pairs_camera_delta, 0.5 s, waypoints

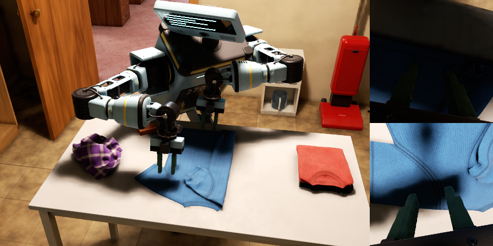R -65 166 1434, -4 96 28, 98 9 -18, 36. L 99 13 1669, -6 91 42, 98 13 -13, 36. Base. Camera 1813, -1 -83 -56

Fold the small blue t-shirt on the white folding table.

R: position x=+0 y=+0 z=+0 rotation rx=+0.0 ry=+0.2 rz=-0.2 | L: position x=+0 y=+0 z=+0 rotation rx=-0.1 ry=+0.3 rz=-0.3 | base forward=-22 left=-29 turn_left=+0.1
